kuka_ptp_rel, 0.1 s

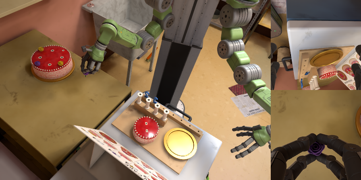R joints 34 -28 72 87 134 123 -126, 447 -461 184, 40 -34 -85, -66 -75 -1, 0, tips 19 -5 146, 18 8 147, -18 7 145, -18 -7 146. L joints 32 27 42 32 157 146 -96, 577 345 114, 10 -58 -81, 95 -19 25, 126, tips 19 74 146, 18 -74 146, -18 -74 146, -18 74 146. Torso joints 754. Base. Camera 1152 -86 990, -63 -9 -77, -26 96 10

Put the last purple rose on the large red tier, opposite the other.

R: PTP_REL {A1 2.86, A2 1.39, A3 0.30, A4 -2.03, A5 -0.69, A6 0.76, A7 -0.41}
